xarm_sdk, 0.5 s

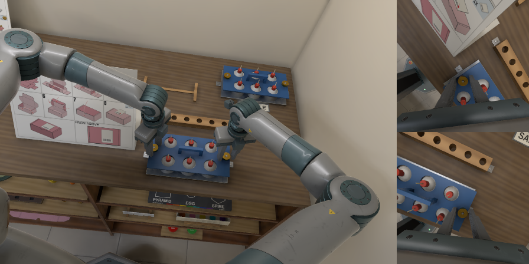R 620 -264 65, 0 1 -100, 49 -87 -1, 39. L 556 -15 65, 0 0 -100, 98 -22 0, 40. Base. Camera 102 -221 950, 54 8 -84, 31 -94 12
right.set_servo_cartesian([620.3, -263.5, 64.5, -179.7, -0.1, 29.1])
right.set_gripper_position(262)
left.set_servo_cartesian([556.0, -15.0, 65.0, -179.8, 0.1, 77.5])
left.set_gripper_position(267)
base.move(0.0, 0.0, 0.0)

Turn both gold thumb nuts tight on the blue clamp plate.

right.set_servo_cartesian([619.9, -263.7, 64.8, -179.8, 0.0, 103.6])
left.set_servo_cartesian([556.0, -15.3, 64.7, -179.9, 0.0, 152.0])
base.move(-0.2, -0.2, 0.0)
